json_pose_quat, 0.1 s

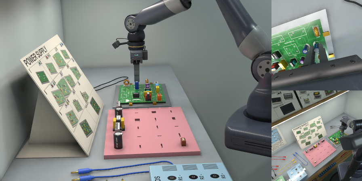R 584 8 51, 0 1 -100, 53 -85 0, 15. Camera -205 1293 453, 50 -81 -29, -85 -52 -3
{"arm": {"position": [0.584, 0.008, 0.051], "rotation": [0.003, -0.962, -0.273, -0.003], "gripper": 0.015}}

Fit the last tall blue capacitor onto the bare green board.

{"arm": {"position": [0.584, 0.008, 0.048], "gripper": 0.000}}
